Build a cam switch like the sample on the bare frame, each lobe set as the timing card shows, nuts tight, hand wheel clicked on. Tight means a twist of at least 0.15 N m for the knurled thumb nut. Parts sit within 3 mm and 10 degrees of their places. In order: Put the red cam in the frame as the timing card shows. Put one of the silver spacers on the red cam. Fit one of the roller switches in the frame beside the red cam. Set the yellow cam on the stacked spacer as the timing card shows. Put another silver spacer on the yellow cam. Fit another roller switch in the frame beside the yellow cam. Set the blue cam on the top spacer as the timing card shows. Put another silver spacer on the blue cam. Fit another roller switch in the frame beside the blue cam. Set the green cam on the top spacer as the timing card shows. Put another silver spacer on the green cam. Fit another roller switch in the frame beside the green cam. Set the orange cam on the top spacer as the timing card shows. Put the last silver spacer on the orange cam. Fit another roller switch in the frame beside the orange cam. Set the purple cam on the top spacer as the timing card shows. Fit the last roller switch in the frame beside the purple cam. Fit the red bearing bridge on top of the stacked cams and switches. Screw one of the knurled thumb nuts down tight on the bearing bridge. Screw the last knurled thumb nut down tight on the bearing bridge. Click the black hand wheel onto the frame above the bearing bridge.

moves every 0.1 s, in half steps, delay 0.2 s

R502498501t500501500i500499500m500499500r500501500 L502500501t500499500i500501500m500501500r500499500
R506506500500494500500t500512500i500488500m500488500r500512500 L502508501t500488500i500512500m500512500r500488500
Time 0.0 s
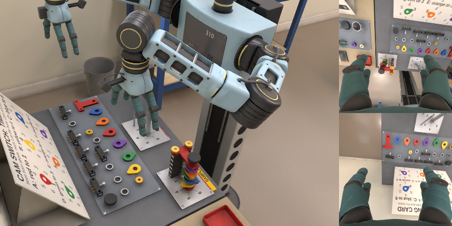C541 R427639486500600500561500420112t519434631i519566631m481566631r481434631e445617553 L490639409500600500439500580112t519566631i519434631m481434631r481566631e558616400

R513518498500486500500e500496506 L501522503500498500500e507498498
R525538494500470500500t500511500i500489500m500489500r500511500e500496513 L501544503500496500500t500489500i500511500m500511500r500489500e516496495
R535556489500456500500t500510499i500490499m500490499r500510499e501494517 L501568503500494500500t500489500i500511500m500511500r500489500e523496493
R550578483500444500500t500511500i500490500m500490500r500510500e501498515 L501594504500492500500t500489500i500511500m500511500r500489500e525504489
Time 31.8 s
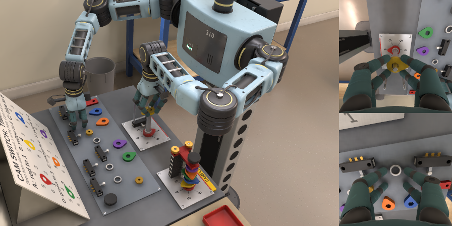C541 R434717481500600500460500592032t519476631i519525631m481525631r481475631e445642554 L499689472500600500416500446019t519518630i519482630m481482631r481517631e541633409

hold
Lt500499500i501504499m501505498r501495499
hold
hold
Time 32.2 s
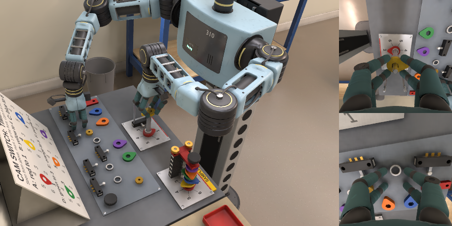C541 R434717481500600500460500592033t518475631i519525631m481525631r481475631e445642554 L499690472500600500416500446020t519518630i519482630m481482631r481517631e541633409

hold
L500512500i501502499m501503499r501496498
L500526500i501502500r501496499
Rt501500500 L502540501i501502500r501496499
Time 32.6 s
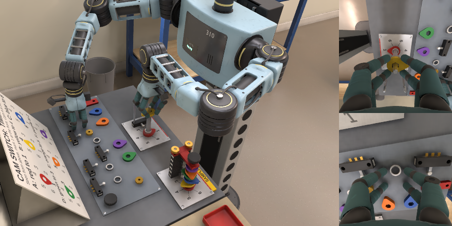C541 R434717481500600500460500592033t518475631i519525631m481525631r481475631e445642554 L499690472500600500416500446020t519518631i519482630m481483630r481517631e541633409

Rr500501500 L502548501i501502500r501497499
L502550501i501503499m501503499
Rm500500501 L502548501e499516504
L503540499i501503499m501503499r501496498
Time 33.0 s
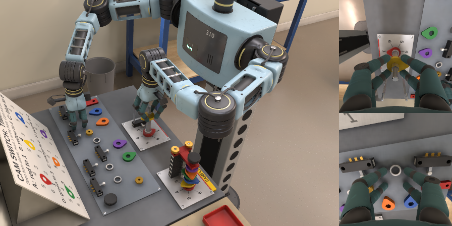C541 R434717481500600500460500592033t519476631i519525631m481525631r481475631e445642554 L499697472500600500416500446020t519518631i519482631m481483630r481518631e541637409

L503530499i501503499m501503499r501495498
Li501503499m501504499r501495498
L502508501i501503499m501504499r501495499
Li501502499m501503499r501497499
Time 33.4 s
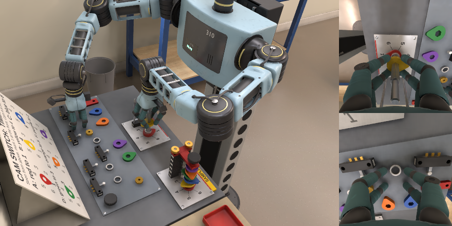C541 R434717481500600500460500592033t519475631i519524631m481524631r481476631e445642554 L499704472500600500416500446020t519518631i519482631m481482630r481517630e541639409

Li501502499m501502499r501497499
Rt499499499 Li501502499m501502499r501497499
Li501502499m501503499r501496499
Rt500511500i500489500m500489500r500511500 L500498500t500499500i500501500m500501500r500498500
R502502501t500502500i500496499m500496499r500503499 L500496500t500501500i500500501m500500501r500501500
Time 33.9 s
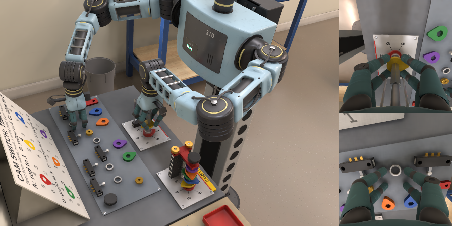C541 R434717481500600500460500592033t518475630i519524631m481524631r481476631e445642554 L499704472500600500416500446020t519518631i519482630m481482630r481518631e541639409

Rt500502500i500496499m500495499r500503499 L500488500t500502500i500498500m500498500r500502500
R503500499t500502500i500496499m500494499r500503499 L502474501t500505500i500496500m500496500r500504500
R503500499t500503500 L503452499t500504500r500504500
L501430498t500503500
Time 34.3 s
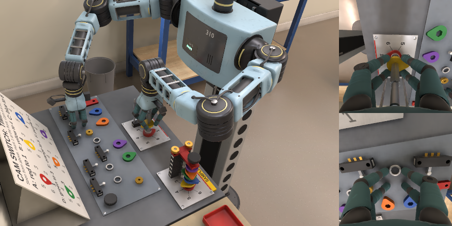C541 R434717481500600500460500592022t518480631i519518631m481519631r481482630e445642554 L499701472500600500416500446026t519521631i519479631m481480630r481520631e541638409

L496410494i500498500m500498500r500503500
L490398491
Rr500501500 L478404478t500501500m500498500
L459426459i500499500
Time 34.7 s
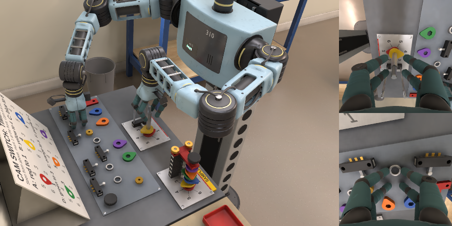C541 R434717481500600500460500592021t518481631i519518631m481516630r481484630e445642554 L498687471499600500416499446030t519523631i519477631m481477630r481523631e541632408

R504496501 L437456437
R506488500 L419484421
R513474500 L409510411
R522458497 L407534406
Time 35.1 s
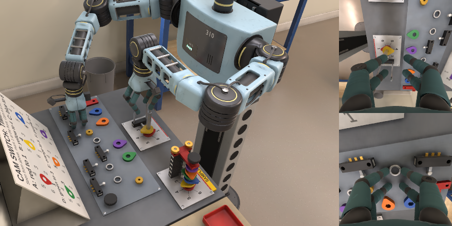C541 R434716481500600500460500592021t518481631i519518631m481516630r481485630e445642554 L489680462500600500416500446032t519524631i519476631m481476631r481524631e542628408

R537446495 L409554407
R554436495e496468501 L410568409
R571428494e496468499 L413576412
R589420493502502501500 L416580415
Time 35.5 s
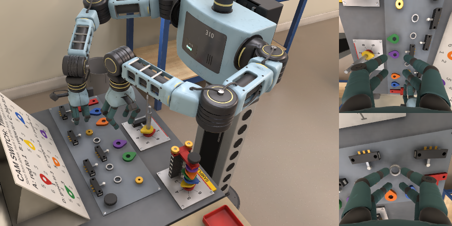C541 R439709480500600499460500592021t518481631i519518631m481516630r481485630e445638555 L473687447501600501416501446032t519524631i519476631m481476631r481524631e540631410

R602416491 L425580422
R609414490 L436576433
R615416490 L450564448
R620420489501502498500 L468550464
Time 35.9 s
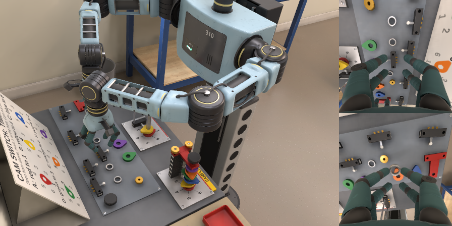C541 R457693478499600500461500592021t518481631i519518631m481516630r481485630e444633554 L458701433501600501416502446032t519524631i519476631m481476631r481524631e534637416

R624426488 L483536480
R628436488 L492520491
R632450489
R635470488
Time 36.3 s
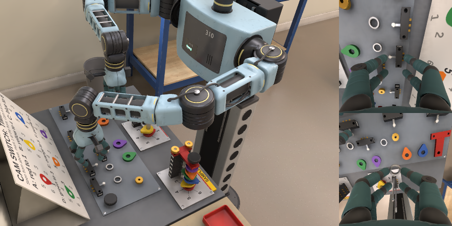C541 R477682477499600499462500592021t518481631i519518631m481516630r481485630e445628547 L455707429501600500416501446032t519524631i519476631m481476631r481524631e530640421

R630486488503502499500e518486420
R618496488
R594502491501502498500
R567508495
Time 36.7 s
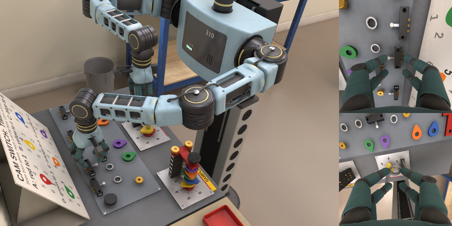C541 R497679475499600500463499593021t518481631i519518631m481516630r481485630e448626534 L455707429500600500416500446032t519524631i519476631m481476631r481524631e530640421

R542510499
hold
R510502501
hold
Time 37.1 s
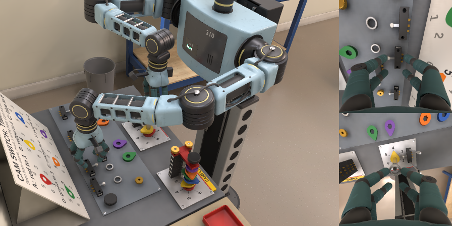C541 R503680474499600500463499593021t518481631i519518631m481516630r481485630e450626528 L455707429500600500416500446032t519524631i519476631m481476631r481524631e530640421

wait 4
R502504501 L502504501t500498500i500503500m500502500r500497500
R499510502 L501508498500502500500
R499518502 L499514497i500502500r500498500
R499526502 L497516497t500498500i500503500m500503500r500497500
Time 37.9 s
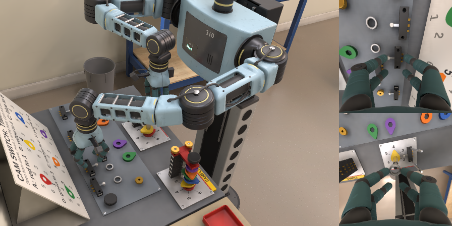C541 R504681474500600500463500593021t518481631i519518631m481516630r481485630e450626528 L455707429500600500416500446030t519523631i519477631m481477630r481523631e530640421

R502530501 L497518497t499500500i500499500m500500501r500501500
R502530501 L499520497499502502500i500499500
R502526501 L501520498
R504520501 L500520500
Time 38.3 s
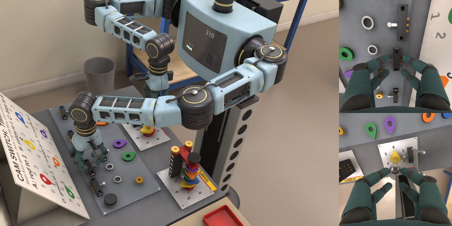C541 R503685474500600500463499593021t518481631i519518631m481516630r481485630e450629528 L454710428500600500415500447027t519522631i519479631m481478631r481521631e529642423

R502514501 L502518501
R501510503 L502514501500500500500
R501508503 L502508501
R501508503
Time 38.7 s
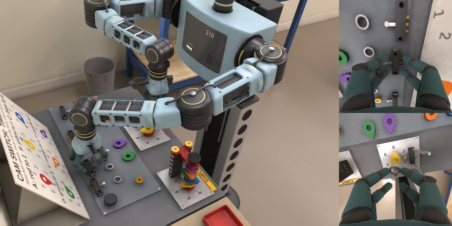C541 R503689474500600500463500593021t518481631i519518631m481516630r481485630e450630528 L454714428500600500415500448028t518522631i519478631m481477631r481522631e529643424

R502506501
hold
hold
hold
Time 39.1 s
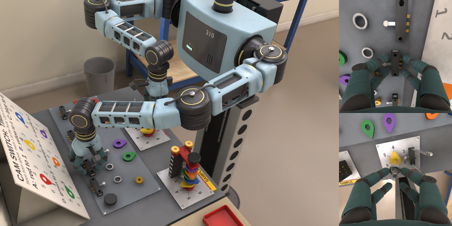C541 R503690474500600500463500593021t518481631i519518631m481516630r481485630e450631528 L454714428500600500415500448028t518522631i519478631m481477631r481522631e529644424

hold
hold
R502512501
R502526501
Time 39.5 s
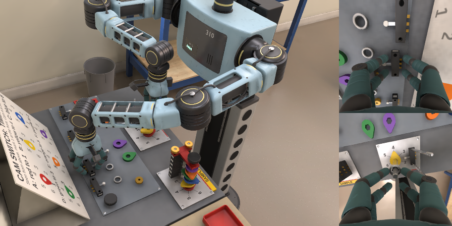C541 R503690474500600500463500593021t518481631i519518631m481516630r481485630e450631528 L454714428500600500415500448028t518522631i519478631m481477631r481522631e529644424

R502540501
R502548501i500496499m500499500
R501552503
R501550503
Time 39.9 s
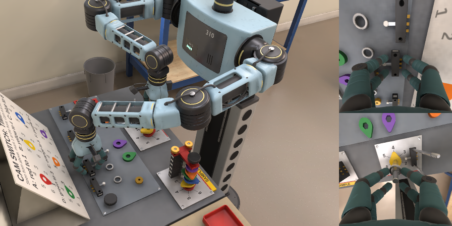C541 R503696474500600500463499593021t518481631i519518631m481515630r481485630e450633528 L454714428500600500415500448028t518522631i519478631m481477631r481522631e529644424

R501540503
R502530501
hold
hold
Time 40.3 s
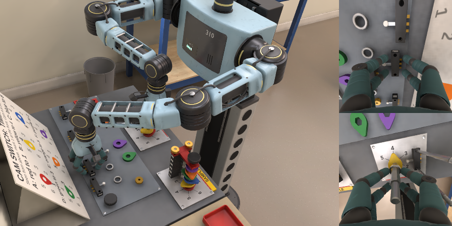C541 R503703474500600500463499593021t518481631i519518631m481515630r481485630e451637528 L454714428500600500415500448028t518522631i519478631m481477631r481522631e529644424

hold
hold
R502498501i500497499 L504502501t501495500i500504500m500506500r500495500
R502494501t500501500i500499500
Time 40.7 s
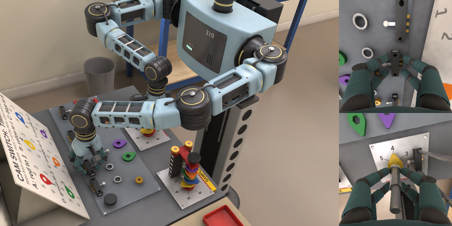C541 R503704474500600500463500593021t518481631i519518631m481515630r481485630e451637527 L454714428500600500415500448028t518522631i519478631m481477631r481522631e529644424

R502482501t500499500i500501500m500501500r500499500 L504502501i500504500
R502468501t500497500i500503500m500504500r500496500 Lt500495500i500504500m500506499r500495500
R502444501t500494500i500505500m500506500r500494500 L502500501t500495500i500504500m500506499r500496500
R501426503i500507500m500509501r500492501 Lt500495500i500504500m500506500r500496500
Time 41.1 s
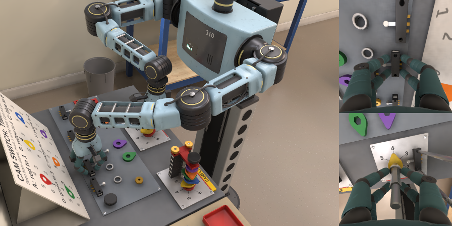C541 R503701474500600500463500593024t518479631i519520631m481516630r481483630e451636528 L454715428500600500415500448017t519516631i519482631m481484631r481517631e529644424

R501408503i500505500r500493501 Lt500499500i500500501m500501500r500499500
R499406502500502500500m500506500 L504498501t500497499i500505498m500506498r500494498
R485422508500508500500m500503500 L503492503t500494497i500510496m500511495r500489496
R465446518500518500500m500502500 L506482506
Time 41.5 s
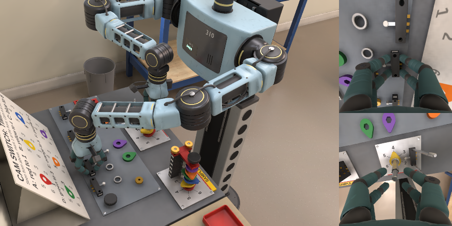C541 R503686474499600500464500593034t518475631i519525631m481524631r481476631e450630528 L454715428500600500415500448015t519514631i519483631m481485631r481516631e529644424

R437468532502536501500r500499500 L510466514m500510496r500490496
R412484543502554501500 L517452525500502500500
R395496550500568500500 L525440538500512500500
R383506554500576500500 L536430550500524500500
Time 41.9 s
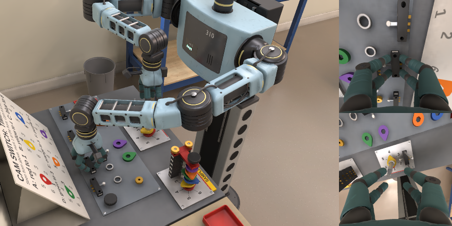C541 R494681478500600500480500598035t518474631i519525631m481525631r481475631e447627538 L455711430499600500415499448014t519514631i519484631m481486631r481515631e530642422

R380518557500578500500 L546422564500544500500
R380532557502580501500 L555416577501560498500
R387550555502580501500e504514596 L560414585501574498500
R393566551502580501500 L565414591501578498500
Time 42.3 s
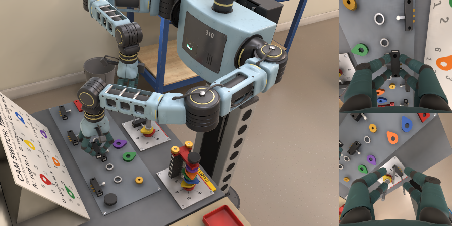C541 R472684488501600499529500596035t518474631i519525631m481525631r481475631e444629557 L462697441499600499404498471014t519514630i519484631m481486631r481515631e534636415

R402580548501578503500 L566418593501582498500
R410588542501578503500 L569422598501582498500
R425588536501578503500 L572432602501582498500
R440580529501576503500 L575442605501582498500
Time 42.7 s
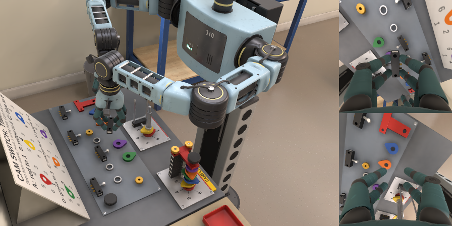C541 R457695494501600500564500577035t518474631i519525631m481525631r481475631e446632570 L471685455498600499401498511014t519514630i519484631m481486631r481515631e536630413

R460562520499564502500 L578458608501580498500
R475546513499548502500 L578472608499582496500
R489528507499528502500 L570486599501580498500
L562496586501578498500
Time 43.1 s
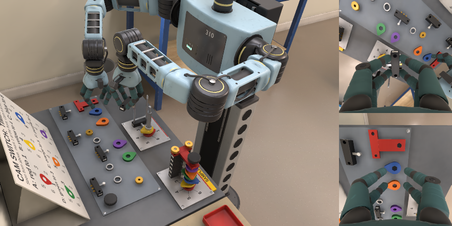C541 R449707498501600500588499548035t518474631i519525631m481525631r481475631e447637573 L483677473499600499416499554014t519514630i519484631m481486631r481515631e534627415

L548502566501566498500
L536506545501550498500
L521504526501530498500
hold
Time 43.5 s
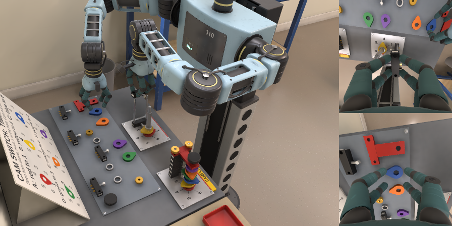C541 R448709499500600500590500543035t518474631i519525631m481525631r481475631e447637574 L491677485499600499445500584014t519514630i519484631m481486631r481515631e530627420

L505500504
hold
hold
hold
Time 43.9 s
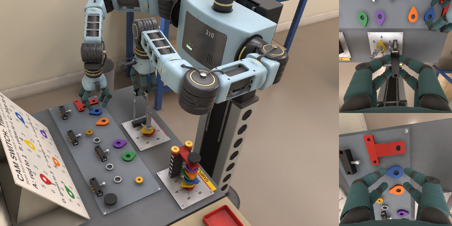C541 R448709499500600500590500543035t518474631i519525631m481525631r481475631e447637574 L492678486500600500448500586014t519514630i519484631m481486631r481515631e530627420

hold
L504500499
L505500497
hold
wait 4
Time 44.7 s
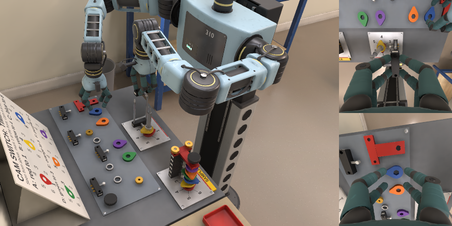C541 R448709499500600500590500543035t518474631i519525631m481525631r481475631e447637574 L492678486500600500448500586014t519514630i519484631m481486631r481515631e530627420

hold
R504506499 L499506497500502500500
R504512499 L495514496500504500500
R505520497 L495518496
R505524497 L497516497
R507528498 L501512498
R506530500 L503510499
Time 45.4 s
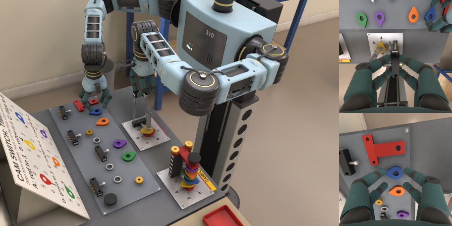C541 R448711499500600500590500543035t518474631i519525631m481525631r481475631e447638573 L491680485500600500450500586014t519514630i519484631m481486631r481515631e530628420

R504528501 L503512499
R502524501 L503514499
L503516499
L504514499
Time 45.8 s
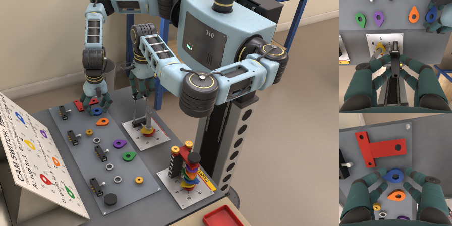C541 R449716499500600500590500543035t518474631i519525631m481525631r481475631e447640572 L491682485500600500450500587014t519514630i519484631m481486631r481515631e530629420

L503512499
L502510501
L500510500
L502508501
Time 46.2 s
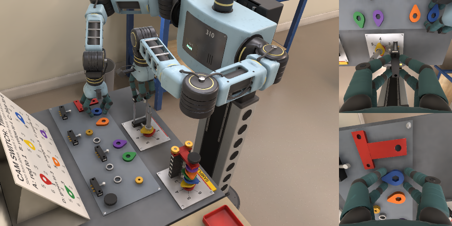C541 R449717499500600500590500543035t518474631i519525631m481525631r481475631e447640572 L491685485500600500450500587014t519514630i519484631m481486631r481515631e530630420

hold
hold
L505502497
L505500497
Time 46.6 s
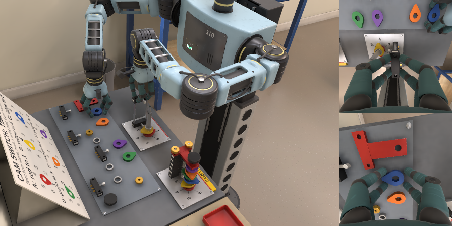C541 R449717499500600500590500543035t518474631i519525631m481525631r481475631e447640572 L491686485500600500450500586014t519514630i519484631m481486631r481515631e530631420

Ri500501500
L504498501
hold
L501500503
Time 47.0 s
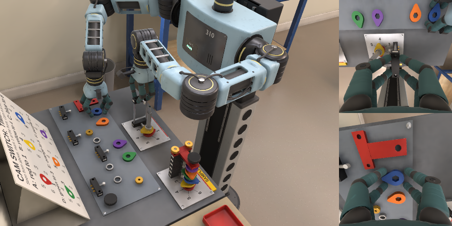C541 R449717499500600500590500543035t518475631i519526631m481526631r481475631e447640572 L491686485500600500450500587014t519514630i519484631m481486631r481515631e530631420

L500500500
Lt500496499m500510496
L501500496
hold
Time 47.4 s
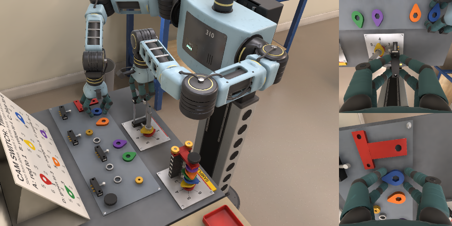C541 R449717499500600500590500543035t518475631i519526631m481526631r481475631e447640572 L491686485500600500450500587014t519514630i519484631m481486631r481515631e530631420

hold
Rt501499501i500500501 L504500499
hold
hold
hold
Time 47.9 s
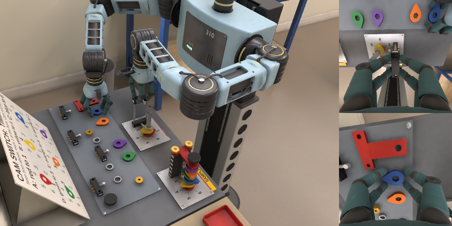C541 R449717499500600500590500543035t519475631i519525631m481526631r481475631e447640572 L491686485500600500450500587014t519515631i519485630m481486631r481515631e530631420

Rt500499500 L502514501
Ri500501500 L502528501
L502542501
L503548499
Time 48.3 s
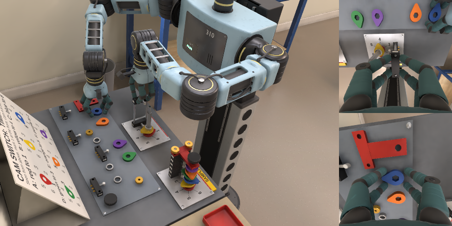C541 R449717499500600500590500543035t519475631i519525631m481526631r481475631e447640572 L491689485500600500450500586014t519515631i519485630m481486631r481515631e530632420

L503554499
L503556499
L502554501
L502548501
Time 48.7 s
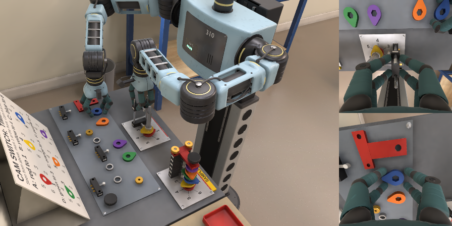C541 R449717499500600500590500543035t519475631i519525631m481526631r481475631e447640572 L491697485500600500450500587014t519515631i519485630m481486631r481515631e530636420

Rt499499500 L502538501
L503528499
hold
hold
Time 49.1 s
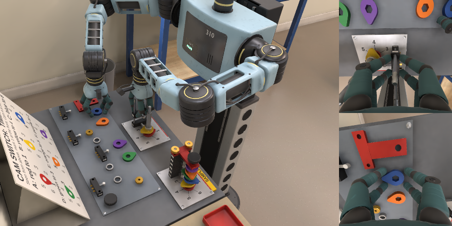C541 R449717499500600500590500543035t518474631i519525631m481526631r481475631e447640572 L491704485500600500450500587014t519515631i519485630m481486631r481515631e530639421

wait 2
Rt500505500i500495500m500494500r500506500 L502498501t500496499i500506498m500508497r500493498
R502500501t500512500i500488500m500488500r500512500 L502494501t500499499i500502499m500503499r500498499
Rm500488500 L502482501t500501500i500499500m500499500r500501500
Rt500502499i500496499m500496499r500503499 L503466499t500503500i500497500m500497500r500503500
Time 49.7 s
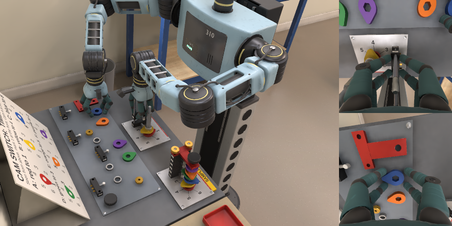C541 R449717499500600500590500543032t518476631i519524631m481524631r481477631e447640572 L491705485500600500450500587014t519515631i519484630m481486631r481516631e530639421

Rt500502499i500495498m500494498r500505498 L503442499t500505500i500495500m500495500r500505500
Rm500494497 L503420499t500506500i500494500m500493500r500506500
R503500499m500495498 L503404499i500496500m500495500r500504500
R503498499t500502499 L503400497500502500500
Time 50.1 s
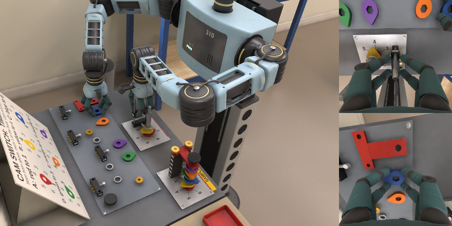C541 R449717499500600500590500543021t518482631i519518631m481518631r481482631e447640572 L491698485500600500450500587022t519519631i519481631m481482631r481519631e530636420

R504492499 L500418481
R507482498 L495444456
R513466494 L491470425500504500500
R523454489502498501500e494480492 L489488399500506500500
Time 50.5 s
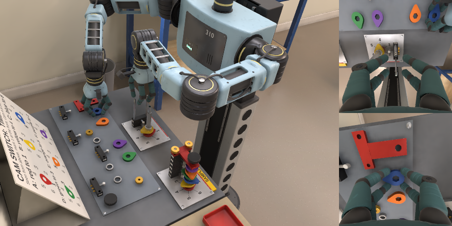C541 R449716499500600500590500543020t518482630i519518631m481518631r481482631e447640572 L491683484499600500450500587028t519522631i519478631m481478631r481522631e532629418

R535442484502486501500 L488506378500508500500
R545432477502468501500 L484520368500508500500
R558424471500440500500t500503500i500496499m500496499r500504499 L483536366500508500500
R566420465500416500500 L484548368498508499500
